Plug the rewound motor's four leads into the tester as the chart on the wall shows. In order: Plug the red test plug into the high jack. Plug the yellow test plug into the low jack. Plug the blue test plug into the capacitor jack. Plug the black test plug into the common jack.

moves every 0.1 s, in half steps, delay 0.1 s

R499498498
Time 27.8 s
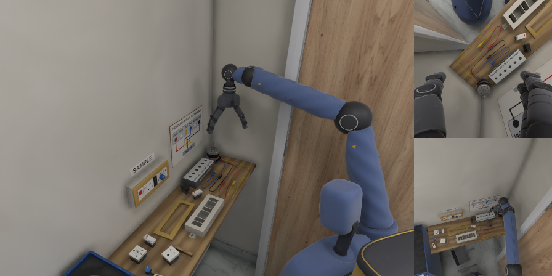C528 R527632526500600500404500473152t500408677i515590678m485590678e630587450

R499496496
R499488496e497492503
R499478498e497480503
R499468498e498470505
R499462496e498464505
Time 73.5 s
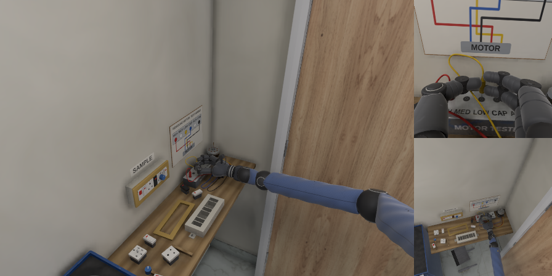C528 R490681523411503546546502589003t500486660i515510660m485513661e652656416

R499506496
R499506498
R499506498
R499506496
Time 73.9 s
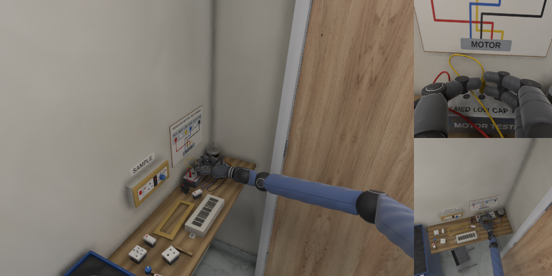C528 R489682523411503546546502589003t500486660i515510660m485513661e651657416

R499506498
hold
R499504496
hold
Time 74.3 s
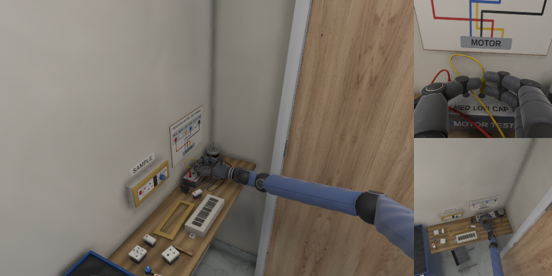C528 R489683523411503546546502589002t500486660i515510660m485513661e651658416

hold
R499506498
R499512498
R499516496
R499516496e492504501
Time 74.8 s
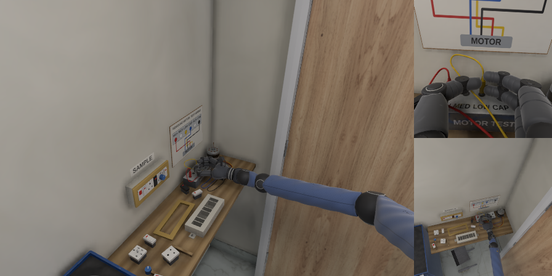C528 R489684523411503546546502589002t500486660i515510661m485513661e650659416

R499520498
R499522498
hold
hold
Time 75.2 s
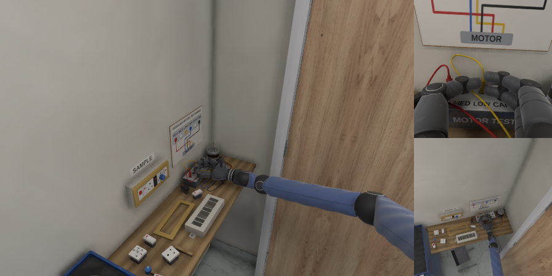C528 R489686523411502546546502589002t500486660i515510661m485513661e650659416

R499506498t500518487i500487491m500484490
R499500498t500508493i500496495m500493495
R499498498t500496498i500508499m500505498
Rt500491500i500512500m500509499
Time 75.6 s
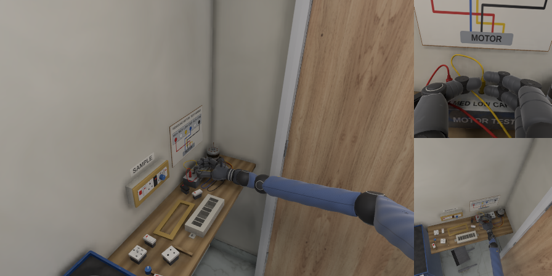C528 R489686523411503546546502589003t500486659i515510660m485513660e650659416

R501496496t500489502i500513501m500510500
Rt500493501i500507501m500510501
Rm500507501
Rt500500499m500505501
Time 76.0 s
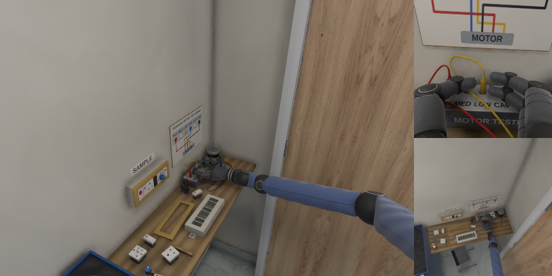C528 R489686523411503546546502589023t500476659i515522660m485522659e650659416

hold
R507496495t500494500i500506500m500509501
R524492485502500499500t500487502i500514502m500518502
R537488478502500493500t500484509i500522515m500530515
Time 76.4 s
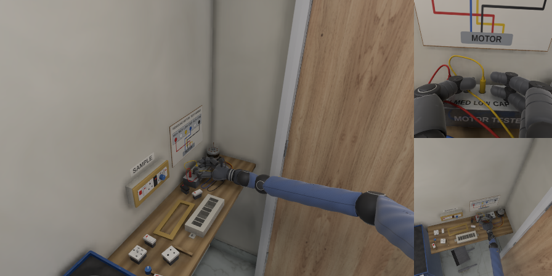C528 R490686523411503546546502589030t500474659i515524660m485528660e651659416

R534482481506498481500t500478517i500521516m500525516
R525478487511496471500t500474515i500525513m500521513e534436518
R526478489511496464500t500472509i500524505m500517505e531424521
R528478490510494462500t500472503i500529502m500521502e530426517
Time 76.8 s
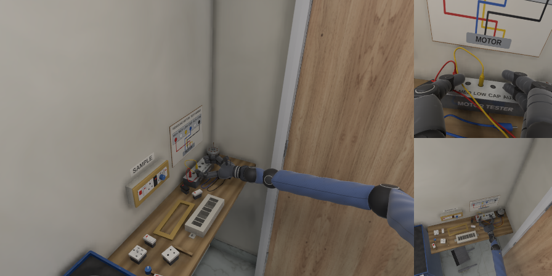C528 R498683519412514545544489589088t500446676i515553677m485559677e660651416

R532476488510492462500t500475500i500525501m500524500e527426516
R528480490508494469500i500517500m500517500e518436515
R517486494504496482500t500489499i500511499e507464508
Rt500493499
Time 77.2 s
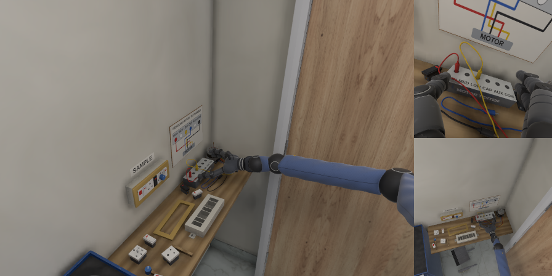C528 R504680518416531544537474589143t500417677i515582678m485585678e667636419

Ri500503500
R497496499t500499500
hold
hold
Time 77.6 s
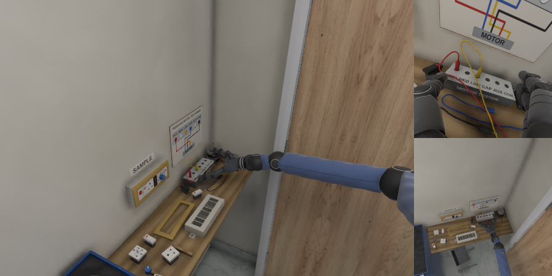C528 R504680518416533543536473589151t500412676i515586678m485585678e667634420

R497496497
hold
hold
hold
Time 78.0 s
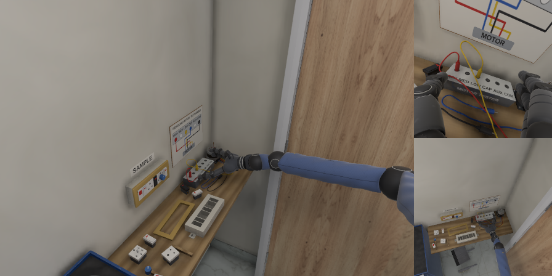C528 R504679518416533543536473590150t500413677i515586678m485585678e667634420

R494496496 B500501499
R485496493500498500500 B501502496
R470496487500496500500 B502503491
R460496483500494500500 B503505486
R454496478502492499500 B504506484
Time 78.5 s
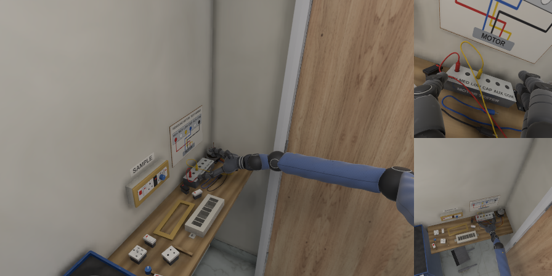C528 R503679518416533543536473590150t500413677i515586678m485585678e666635419

R454496478502494499500e470502511 B504506483
R460498483500494500500e472502510 B504505485
R472496487e479502507 B503504489
R485496493 B501502494
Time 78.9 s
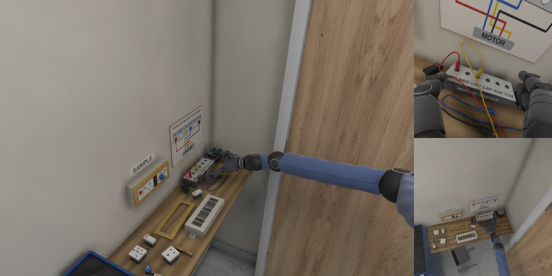C528 R504679518416533543535473590150t500413677i515586678m485585678e665635417

hold
hold
hold
hold
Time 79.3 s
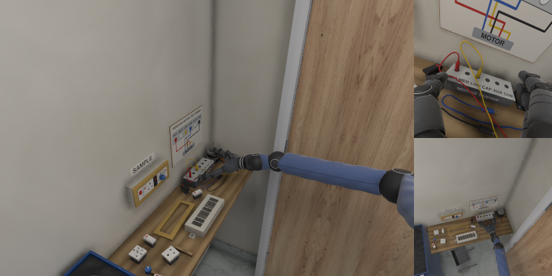C528 R504679518416533544536473589150t500413677i515586678m485585678e665635417

R517486488
R533476480501500497500
R537472480503496486500
R526472484508492474500
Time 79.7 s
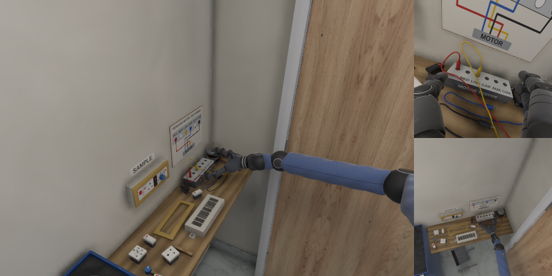C528 R508677516416533544536473589150t500413677i515586678m485585678e670634415

R522472490509488465500
R523476492508486463500e492422520
R527476492508486463500
R529478492508486463500
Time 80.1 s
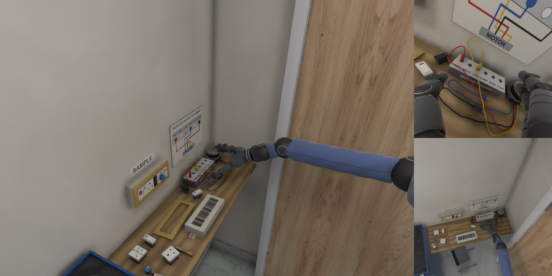C528 R514673514422548540522461589150t500413677i515586678m485585678e671621418

R530480494506484464500
R528484496504482464500
R526488495504482464500
R525488498504482463500
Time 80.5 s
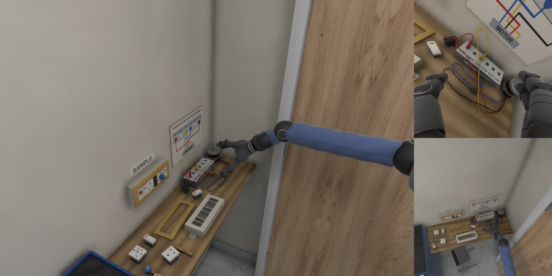C528 R521670513432564535501452588150t500413677i515586678m485585678e669607420

R525490498502480465500
R523494498500478466500e449436518
R520496497500478466500
R519498500500478466500
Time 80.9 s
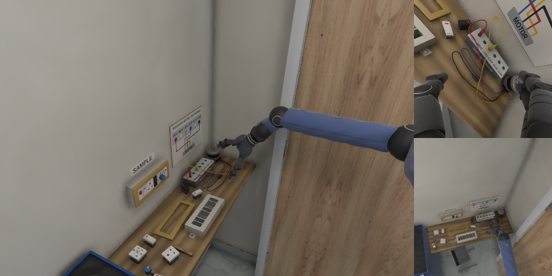C528 R527670512445579528476453585150t500413677i515586678m485585678e662595423

R516502498499478467500
R515504499499476468500
R512508498497476469500
R510510498497476467500
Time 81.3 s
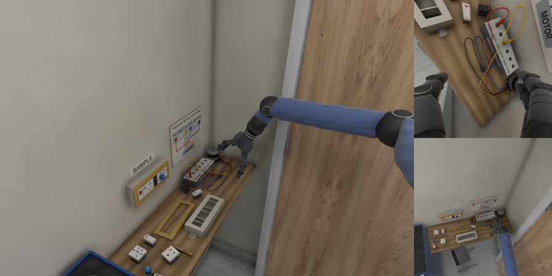C528 R531671512460589520452461578150t500413677i515586678m485585678e651584426

R506510498495474468500
R504512499494474470500
R502514499494474472500
R500514500494474472500e384480508
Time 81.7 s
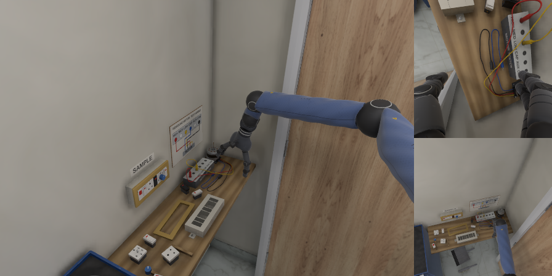C528 R534674512477597511431476568150t500413677i515586678m485585678e633577429

R497516499492474471500e368472501
R496516499490474472500e362480494
R496516499489476476500e366500493
R497518499491480480500
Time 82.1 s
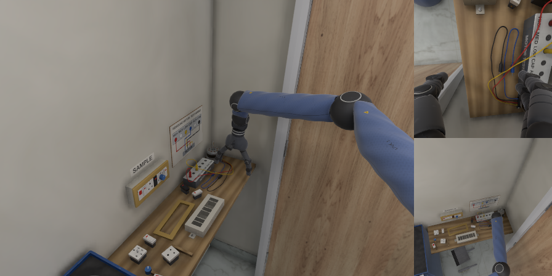C528 R535678513495600502416495553150t500413677i515586678m485585678e610571429

R497522497495488487500
R497524497
R501520496
R501512496
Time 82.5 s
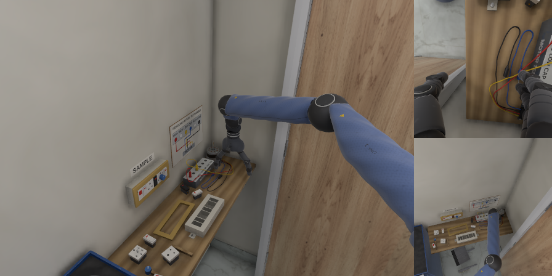C528 R535683513505600497411505545150t500413677i515586678m485585678e596574428

hold
R497500497
hold
hold
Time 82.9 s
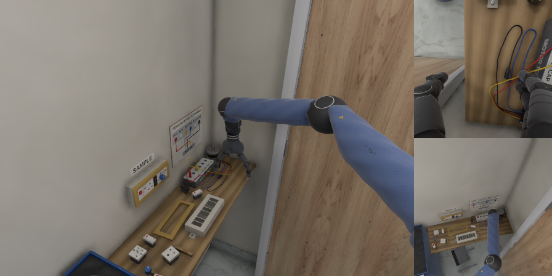C528 R535685513505600498411505545150t500413677i515586678m485585678e596575428

hold
hold
R501498496
R502498495
hold
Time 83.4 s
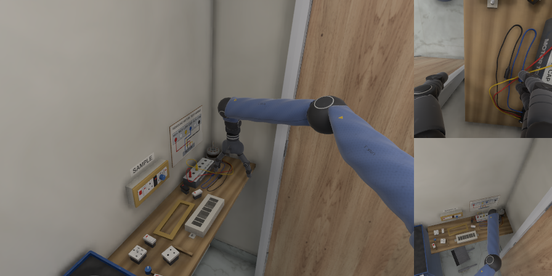C528 R535686513505600498411505545150t500413677i515586678m485585678e596575428

hold
hold
R500518500
R501538502
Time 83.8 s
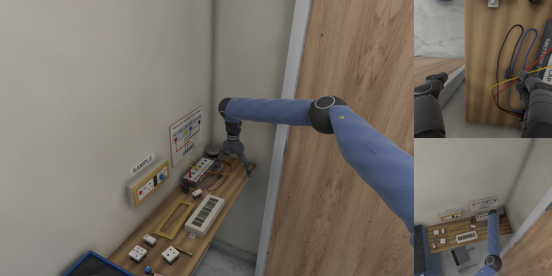C528 R535686513505600498411505545150t500413677i515586678m485585678e596575428

R500546500
R501540497
R509528490
R522518484
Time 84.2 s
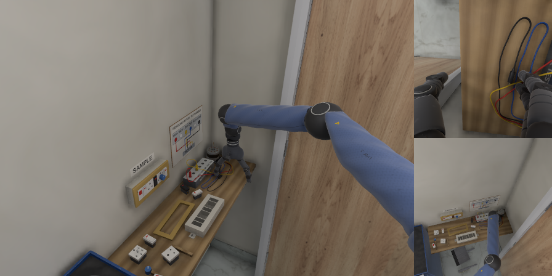C528 R536695514505600497411505545150t500413677i515586678m485585678e595581429

R537508478
R546504473
R547502472e554494502
R544500474m500494502e544490499
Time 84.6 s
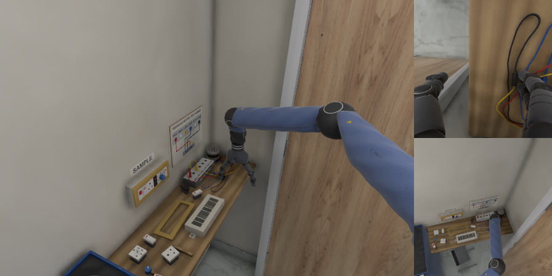C528 R542697510504600499411504545152t500413677i515586678m485590677e607580430

R542498474e536496500
R538498476m500492503
R537500478m500491503
R532496482m500492502
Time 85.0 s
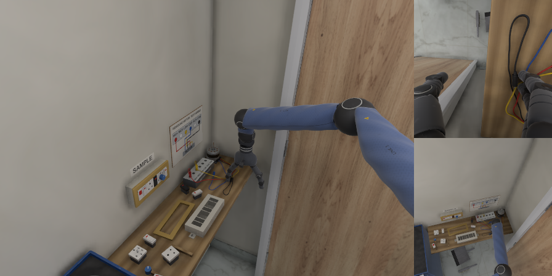C528 R551697505504600499411504545152t500413677i515586678m485588677e619577430

R506474494m500496501
R479454507
R454448519m500502500
R442456527m500503499
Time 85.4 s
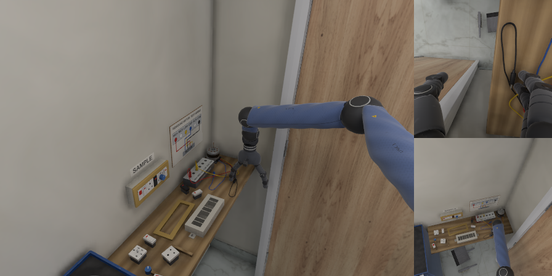C528 R553693505504600498411505545148t500413677i515586678m485582679e621574429

R429470534m500503499
R424480538m500502499
R423496540
R430512536m500501500
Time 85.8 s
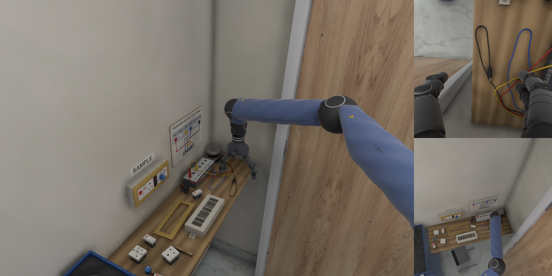C528 R539687512504600497411505545150t500413677i515586678m485585678e601575429

R449532523e393556485
R472540510
R496540501
R510534492
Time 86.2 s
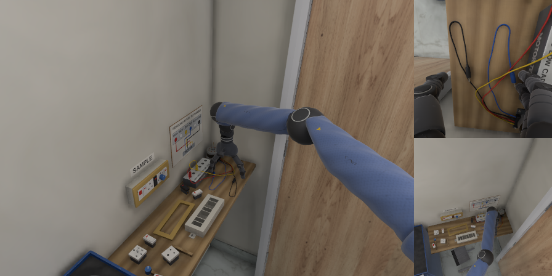C528 R528693518505600497411506545150t500413677i515586678m485586678e579585426

R530520483
R544510474
R549506472m500492503
R546504473m500493502
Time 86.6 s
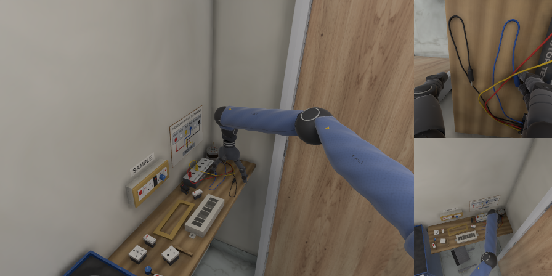C528 R532697516504600499411504545152t500413677i515586678m485591676e591584429

R537496474m500498501
R532494478
R511492496500500500500i500499500
R484486514
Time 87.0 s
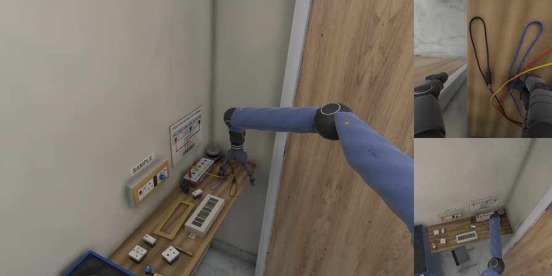C528 R541697511505600498411505545151t500413677i515586678m485586678e604581430

R461470527501500502500
R452448532501500504500t500504500i500496500m500497500
R465428526501500504500t500511500i500489500m500489500
R481422513503500503500t500508502i500494501m500495501e469472490
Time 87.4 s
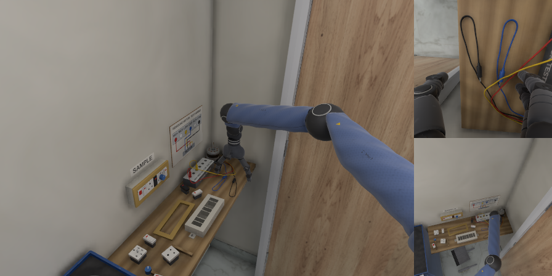C528 R535692517502600498411503545148t500414677i515584678m485585679e594581429

R494434502504500505500t500500499i500499499m500500499
R499454498t500500499i500498499m500497499
R499480498501500502500t500500499m500498499
R497492497t500503500i500497500m500496500
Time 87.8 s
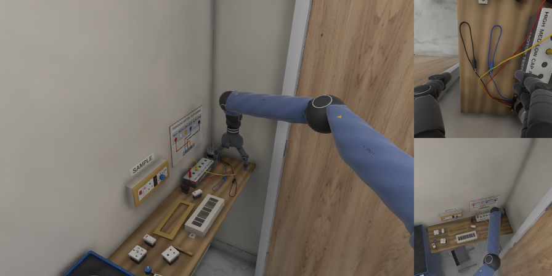C528 R533679519500600500411499545136t500420677i515578678m485579679e594574428

Rt500508501i500494501m500495501
Rt500520502i500485502m500485502
Rt500502501i500497501m500498501
Rt500495499i500505499m500504499
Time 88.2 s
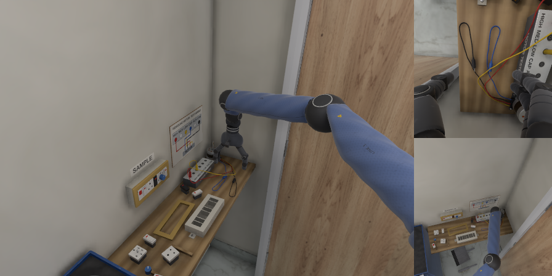C528 R532678519499600500411499545119t500429678i515570679m485571679e594573428

R499496496t500494498i500500499m500501498
R492496496500502500500t500508499i500491499m500493499
R488498496t500513499m500490499
R487502494500502500500t500513500i500489500m500488500
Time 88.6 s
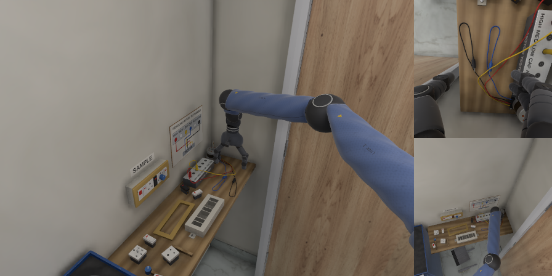C528 R532678519499600500411499545116t500429677i515567678m485568678e593573428

R488504496i500488500m500488500
R488506496500502500500i500488500m500488500
R488506496t500504500i500488498m500488500
R487508494501502497500t500506500i500488491m500488494
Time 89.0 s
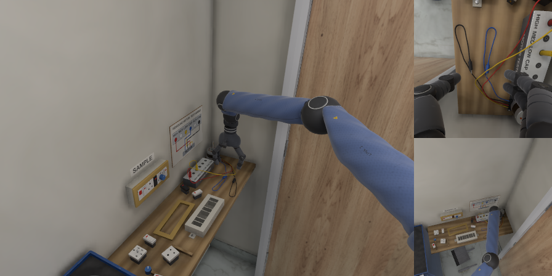C528 R529679519499600500412499547090t500441677i515553678m485554678e590575427

R487510494t500508500i500488486m500488489
R489510493500502500500t500509499i500488485m500487483
R492510495t500511492i500489490m500489487
R492510496t500512487i500490495m500490493
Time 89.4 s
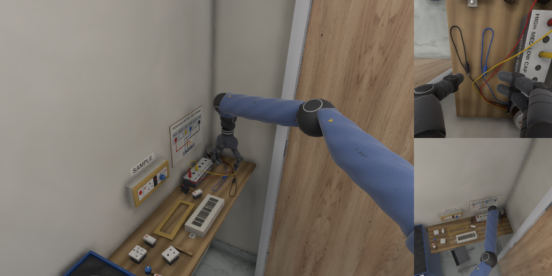C528 R527682519500600500412500548066t500449677i515536665m485538667e587577427

R490510497t500512484i500491499m500490498
R490510495500502500500t500511489m500495500
R492512495t500508494i500495500m500495500
R496518495t500506498i500496500m500495500
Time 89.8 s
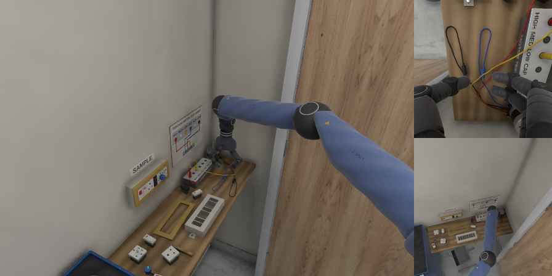C528 R525684519500600500413500549038t500465660i515525660m485526660e585580427

R501522496t500505500
R501520496t500505500
R501510496502502499500t500503500m500500499
R501502496t500505498i500497498m500498498
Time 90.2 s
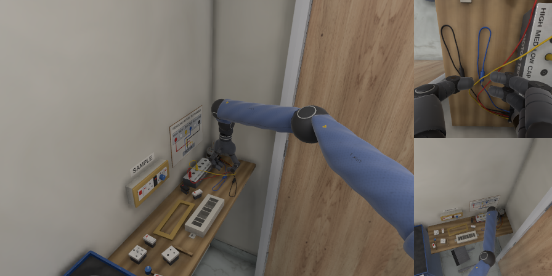C528 R524689519500600500413500549027t500472659i515522660m485522660e584583427

R501498496t500503500i500500499m500499500
R498498494t500503499i500498499m500498500
Rt500506498i500495499m500495499
Rt500501501i500501501m500501501
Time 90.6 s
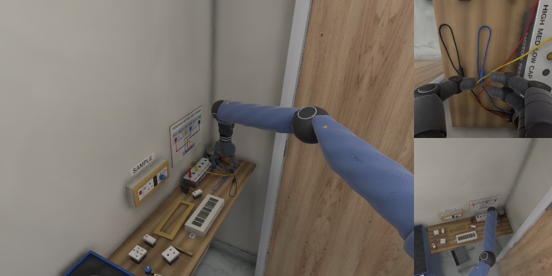C528 R524690519500600500413500550022t500476658i515520659m485521660e584583427

Rm500502501
hold
hold
R489498474t500502499i500499499m500499499
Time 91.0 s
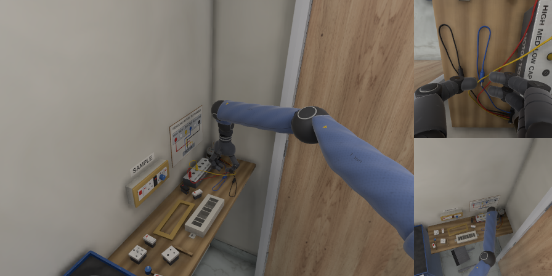C528 R524690519500600500413500549021t500477659i515521660m485521660e584583427

R479500452t500506497i500495498m500495498
R473506442t500503499i500498499m500498499
R471514442t500506497i500496498m500496498e510504503
R474532452t500498501i500501501m500501501e494518502
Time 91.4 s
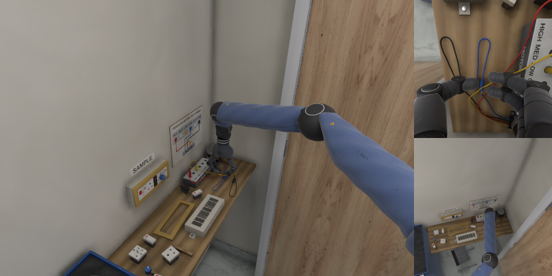C528 R520691511500600501413500549014t500481657i515518659m485518659e590581428

R484542467t500501500i500498500m500498500e492530503
R501540497t500497503i500501502m500501502e485534501
R516526528
R524514538t500498501
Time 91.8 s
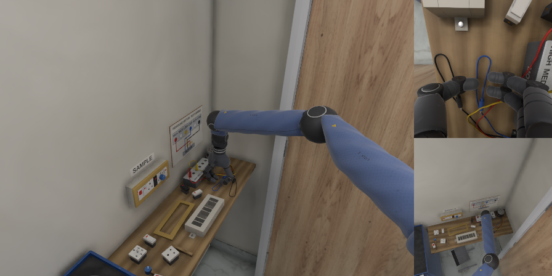C528 R517699506500600500413500549013t500482657i515517659m485517659e591584429

R525504540500500500500
R522496537
R519496534
R519496529
